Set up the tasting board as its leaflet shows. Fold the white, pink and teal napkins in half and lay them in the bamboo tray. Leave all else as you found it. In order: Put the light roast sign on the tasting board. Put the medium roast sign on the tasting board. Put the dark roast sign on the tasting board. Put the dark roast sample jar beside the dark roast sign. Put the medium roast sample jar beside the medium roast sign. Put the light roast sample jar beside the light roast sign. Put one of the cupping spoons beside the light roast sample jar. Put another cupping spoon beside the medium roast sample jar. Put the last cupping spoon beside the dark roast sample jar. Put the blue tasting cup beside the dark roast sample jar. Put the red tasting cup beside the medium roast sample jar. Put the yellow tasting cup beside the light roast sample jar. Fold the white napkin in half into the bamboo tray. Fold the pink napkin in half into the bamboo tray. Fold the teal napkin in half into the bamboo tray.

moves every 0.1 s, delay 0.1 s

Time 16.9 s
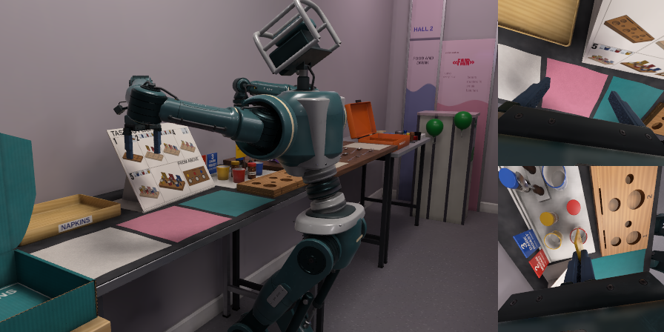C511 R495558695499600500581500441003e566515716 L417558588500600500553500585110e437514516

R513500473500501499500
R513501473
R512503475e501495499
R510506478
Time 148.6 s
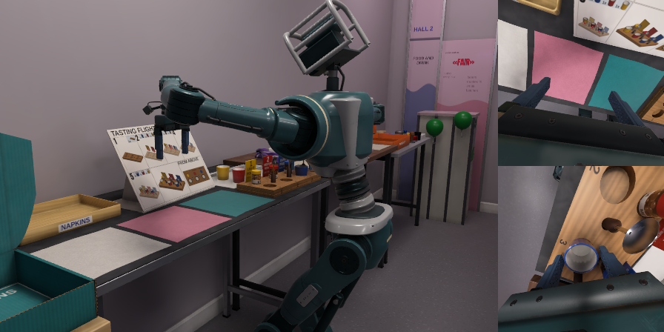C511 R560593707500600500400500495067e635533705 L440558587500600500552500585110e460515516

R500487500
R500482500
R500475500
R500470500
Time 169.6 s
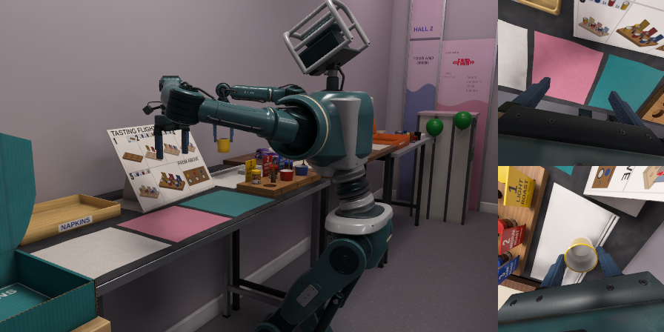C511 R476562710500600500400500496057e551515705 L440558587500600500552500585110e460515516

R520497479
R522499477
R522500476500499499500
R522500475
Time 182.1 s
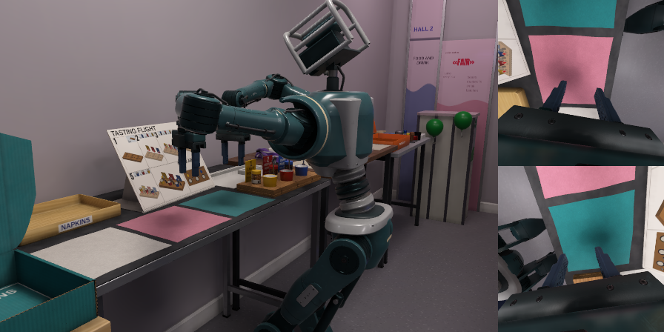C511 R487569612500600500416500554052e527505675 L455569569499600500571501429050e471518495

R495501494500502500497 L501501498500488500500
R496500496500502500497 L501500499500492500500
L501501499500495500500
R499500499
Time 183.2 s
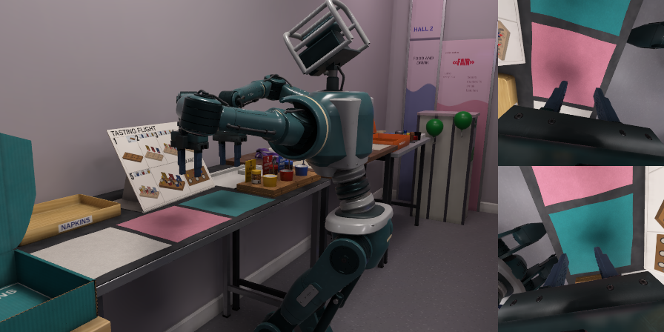C511 R485570610500600500418500557049e525505672 L455570568499600500582501443050e472519494

B500506500
B500509500
B500513500
B500516500
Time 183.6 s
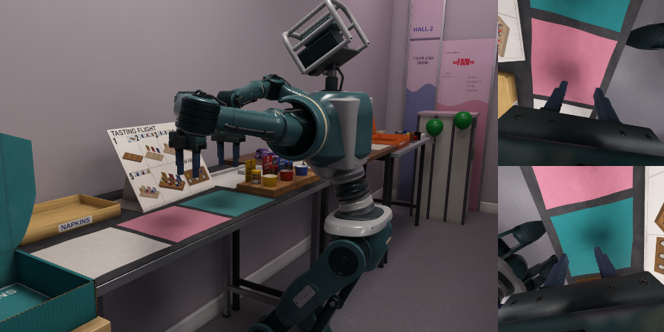C511 R483570607500600500418500557049e524505670 L454570565499600500582501443050e471519492

B501518500
B501521500
B500524500
B500527499
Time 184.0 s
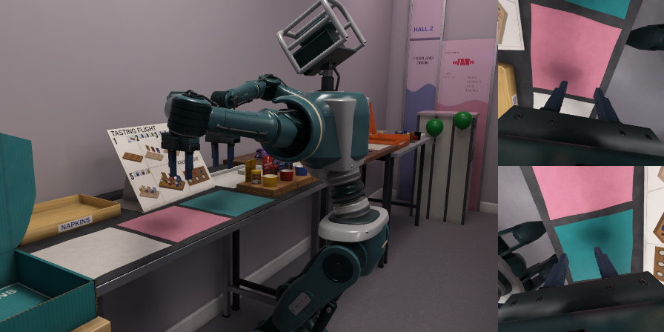C511 R478570600500600500418500557049e520505663 L449570558499600500582501443050e466519486

B500529499
B500531500
B501532500
B501534500
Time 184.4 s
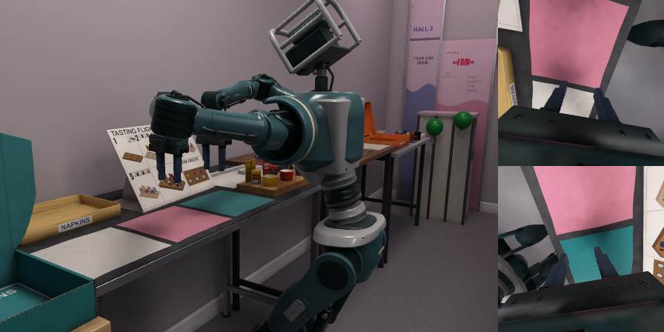C511 R471570589500600500418500557049e513505653 L442570547499600500582501443050e459519475

B500536500
B500538500
B501538499
B501538499
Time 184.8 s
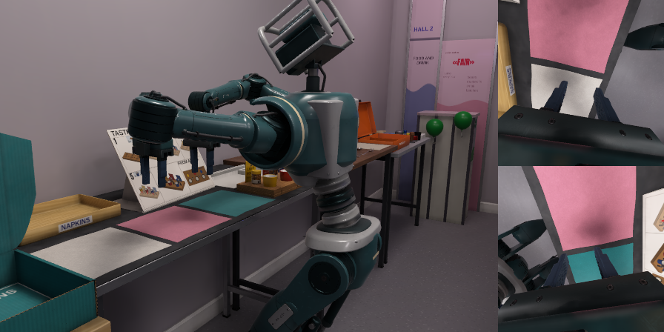C511 R463570575500600500418500557049e505505640 L433570534499600500582501443050e451519462

B500539500
B500539500
B500539500
B501538500
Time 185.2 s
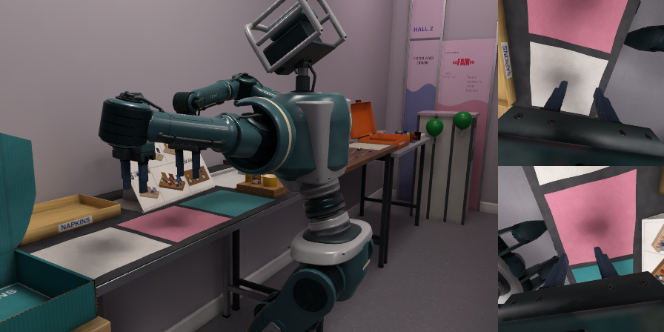C511 R454570561500600500418500557049e496505625 L424570519499600500582501442050e442519448

B501537500
B501537499
B500536499
B500534500
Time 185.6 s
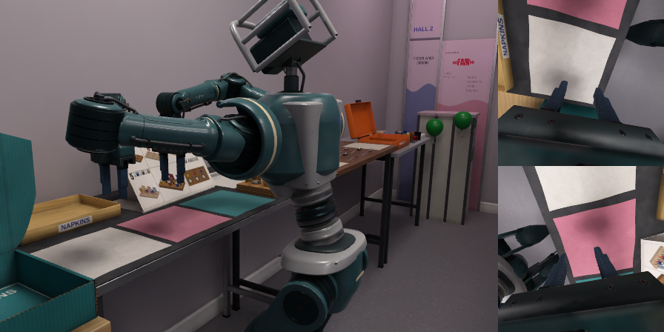C511 R445570548500600500418500558049e487505611 L415570506499600500582501442050e432519434

B500532500
B501530500
B501528500
B500526500
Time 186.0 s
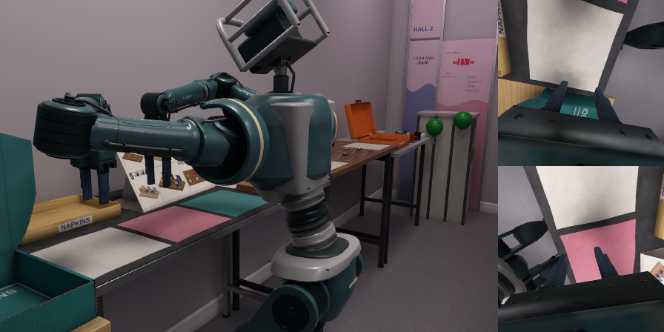C511 R437570536500600500418500558049e479505599 L408570494499600500582501442050e425519422

B500523499
R501500500 B500521499
B500518500
B500515500
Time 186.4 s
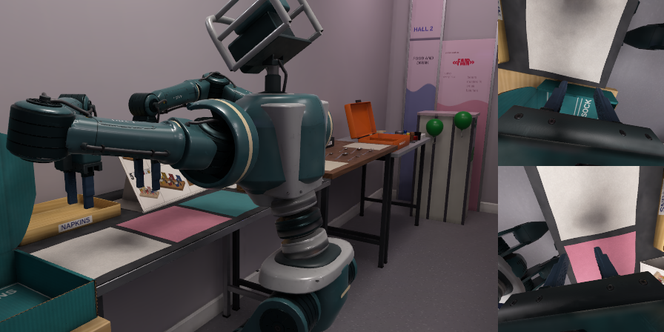C511 R432570528500600500418500558049e473505591 L402570486499600500582501442050e419519413

B500511500
B500508500
B500506500
hold
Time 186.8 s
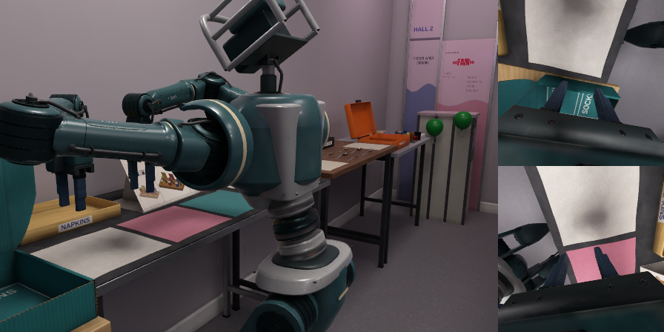C511 R430570524500600500418500558049e471505586 L400570482499600500582501442050e416519409

hold
hold
hold
hold
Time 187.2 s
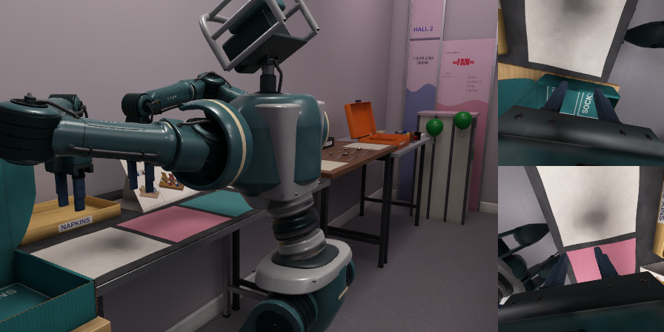C511 R429570524500600500418500558049e470505586 L400570482499600500582501442050e416519408

R499502501 L499502501
R498505502 L498505502
R496509503 L497509504
R495513504 L496513506
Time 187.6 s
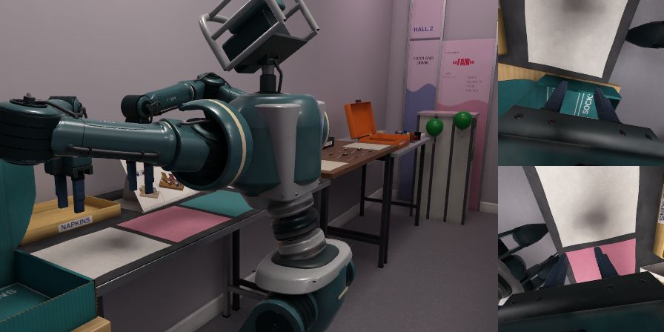C511 R429571524500600500418500558049e470506586 L399571482499600500582501442050e415519409

R493517506 L494517508
R491521508 L493521509
R490523508 L492523509
R490523508 L492523510500499500500
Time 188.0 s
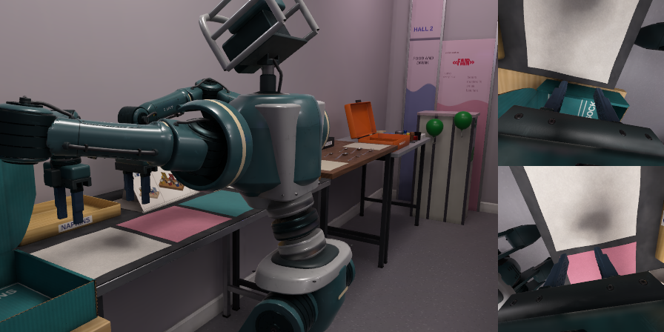C511 R425579527501600500418500558049e469510586 L396579486499600500582500442050e413519412

R490523508500499500500 L492523510
R490524508 L492523510
R491524507 L493524509
R493524506500500501500 L494524507e494502509
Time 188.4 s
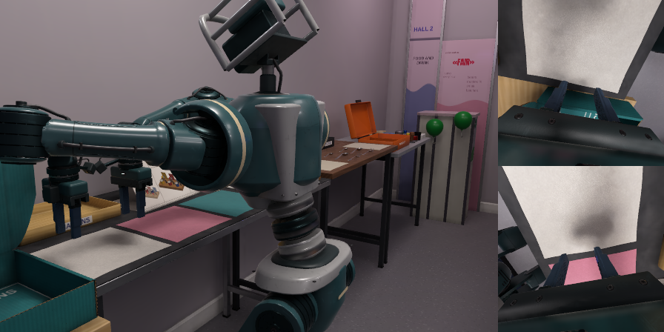C511 R421590530501600500418501557049e467516587 L393590490500600500582500443050e409521418

R496524504 L496524504
R498524502 L498523503
R499521501 L500521501
R499517500 L500517500
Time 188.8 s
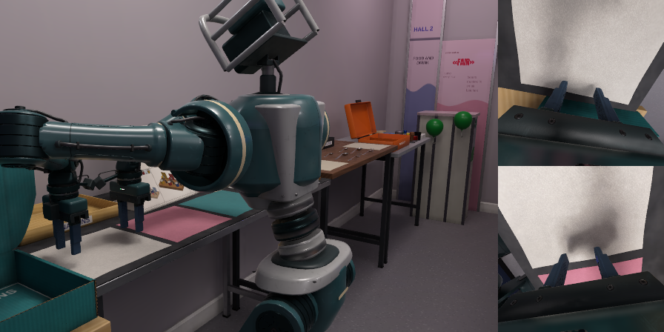C511 R419600532500600500418500557049e466522587 L391600492500600500582500443050e406523422

R500511500 L500511500500500499500
R500506500 L500507500
R500503500
hold
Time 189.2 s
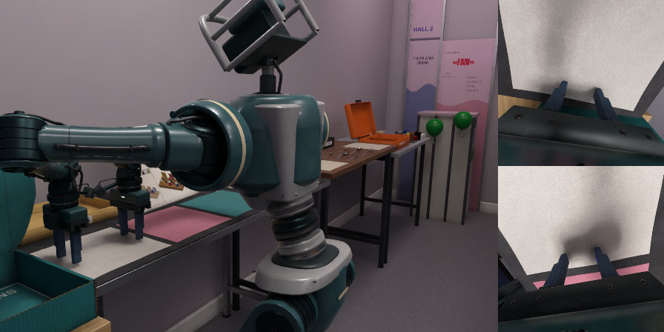C511 R419605532500600500418500557049e466525586 L392605492500600500582499443050e405525423

hold
R500501500 L500500500
R500502500 L500501500
R500503500 L500503500
R500503500 L500504500
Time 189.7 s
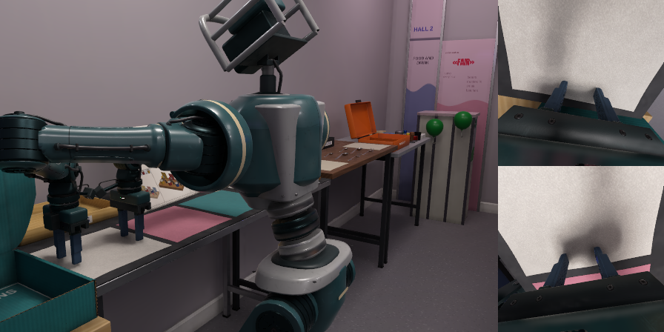C511 R419605532500600500418500557049e466526586 L391605492500600500582500443050e405525423

R500503500
R500504500 L500502500
hold
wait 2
R500503500500500500495 L500501500500500500493
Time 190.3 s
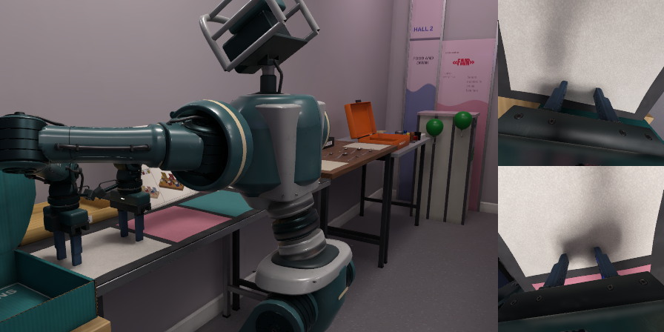C511 R419606532500600500418500557049e465526586 L392606492500600500582500443050e405525423

R500502500500500500490 L500501500500500500490
hold
hold
hold
R500502500500500500497 L500501500500500500496
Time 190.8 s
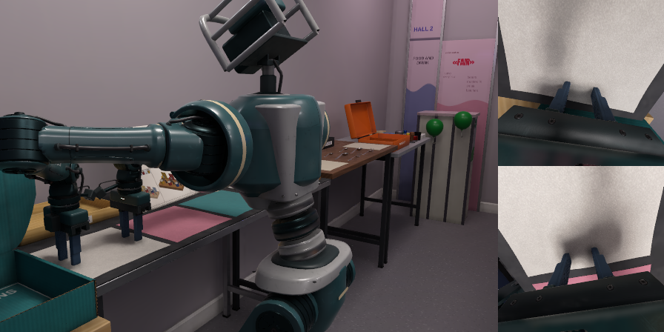C511 R419606532500600500418500557039e465526586 L392606492500600500582500443040e405525423

hold
hold
R500502501500500500495 L499501500500500500495
hold
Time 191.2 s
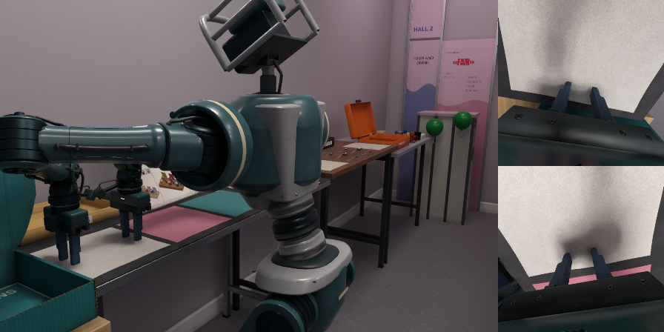C511 R419606532500600500418500557037e465526586 L392606492500600500582500443037e405525423

hold
hold
R500502501500500499496 L500501500500500500496
hold
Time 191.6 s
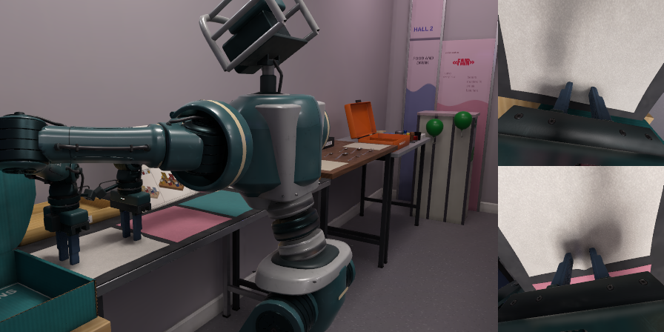C511 R419606532500600500418500557029e466526586 L392606492500600500582500443028e405525423

R500502500500500500500
R500502500500500500495 L500501500501500500495
hold
hold
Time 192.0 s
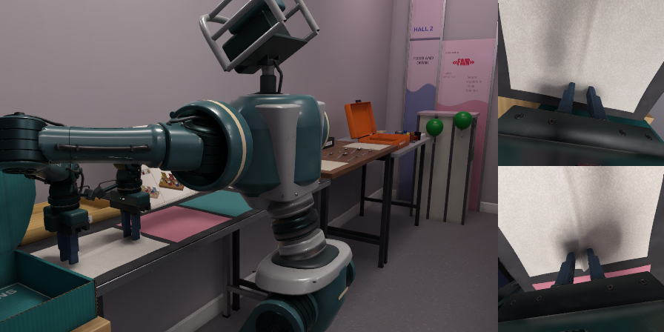C511 R419606532500600500418500557023e465526586 L392606492500600500582500443023e405525423

hold
R501502500500500500496 L499501500500500500496
hold
hold
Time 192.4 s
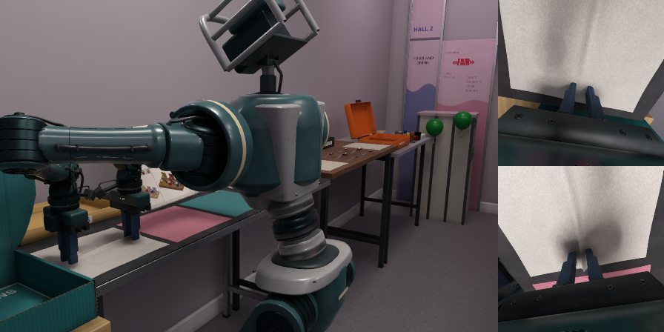C511 R419606532500600500418500557020e465526586 L392606492500600500582500443019e406525423

R500502501500500499496 L500501500500500500496
hold
hold
R501502500500500500500
R501502500500500500495 L499501500500500500496
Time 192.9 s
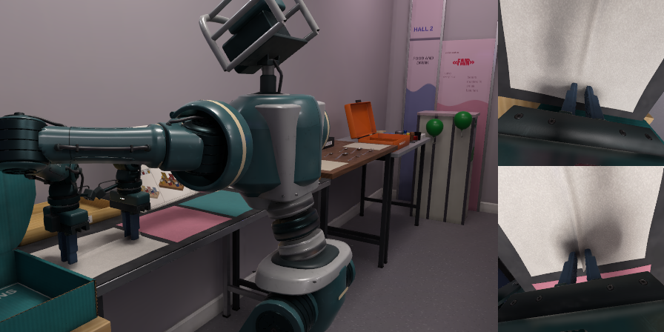C511 R419606532500600500418500557016e465526586 L392606492500600500582500443015e406526423

hold
R500502501
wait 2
R500502501500500500497 L500501500500500500497
L500501500500500500505
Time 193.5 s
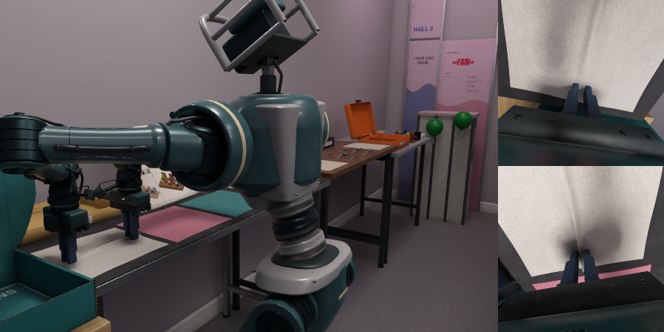C511 R419606532500600500418500557011e466526586 L392606492500600500582500443012e406526423

hold
R501502500500500500497 L500501500500500500497
hold
R500502501500500499505 L499501500500500500507
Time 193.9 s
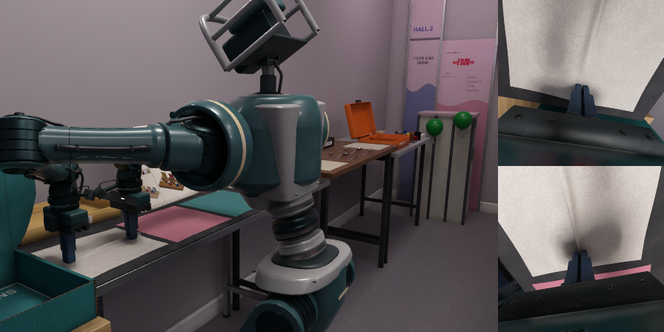C511 R419606532500600500418500557002e466526586 L392606492500600500582500443000e405525423

hold
hold
hold
R500502501500500500495 L500501500500500500495
hold
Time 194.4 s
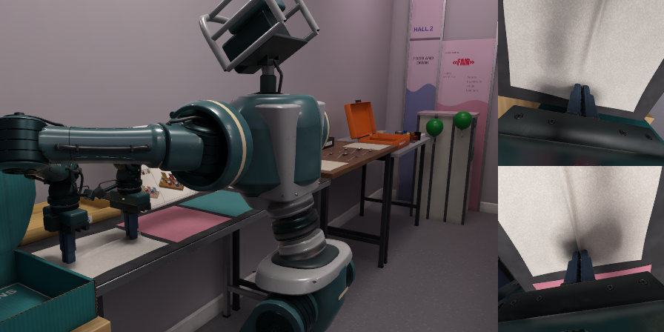C511 R419606532500600500418500557003e466526586 L391606492500600500582500443004e405526423

hold
hold
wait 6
L500497500
R500501501 L500494501500500500512
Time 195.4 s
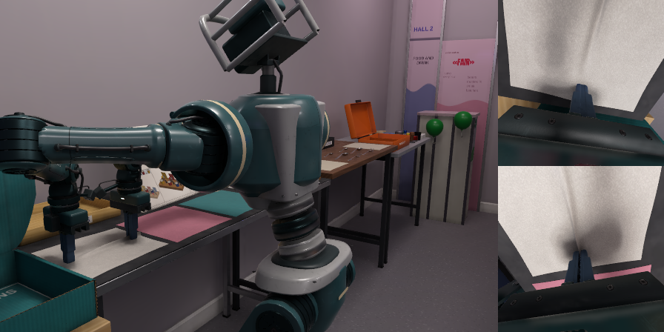C511 R419606532500600500418500557002e466526586 L392606492500600500582500443000e405525423

R500500501 L499493501
R500498500 L499494501500500500526
R500496500 L499496501
R500495500 L500498501500500499523
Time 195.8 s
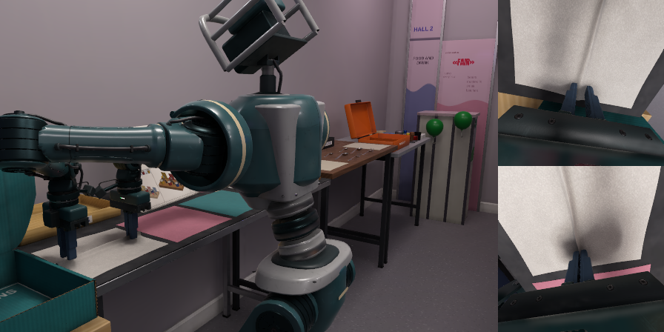C511 R419605532500600500418500557002e466526586 L391603492500600500582500443021e406525422

R500495500 L500499501
R500496500 L499500501500500500520
R500496500
R500496500 L500500500500500500511
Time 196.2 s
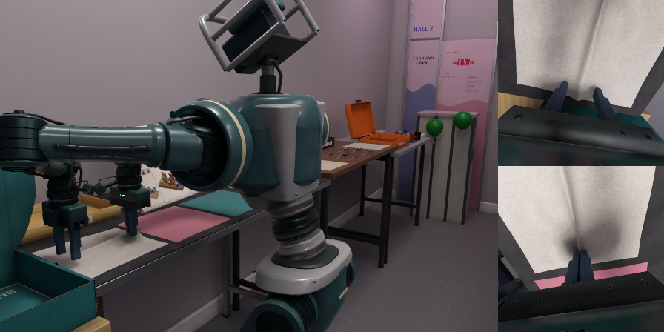C511 R419603532500600500418500557002e466525586 L391603493500600500582500443053e406525423

R500497500 L500500500
R500498500 L500501500
L500502500
L500503500
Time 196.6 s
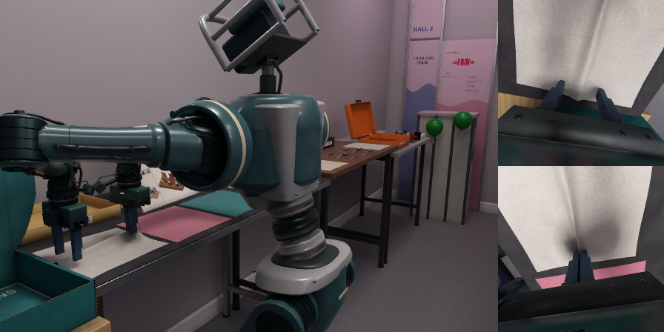C511 R419602532500600500418500557002e466524586 L391603493500600500582500443059e406525423

L500504500
L500505500
L500505500
L500505500
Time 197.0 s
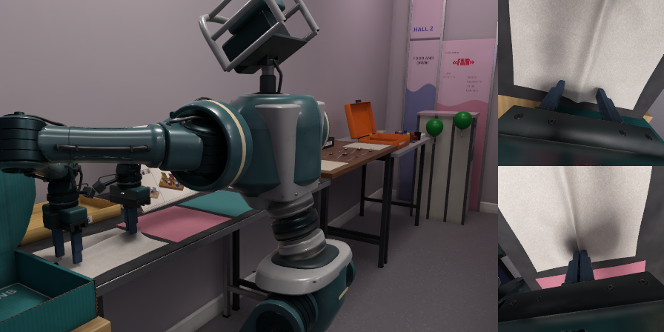C511 R419602532500600500418500557002e466524586 L391605492500600500582500443059e405525423

L500505500
L500504500
hold
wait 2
L500503500500500500494
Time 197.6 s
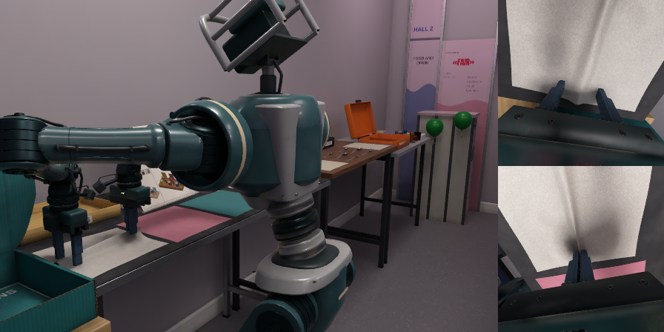C511 R419602532500600500418500557002e466524586 L391606493500600500582500443059e405526423

hold
hold
hold
L500503500500500500495
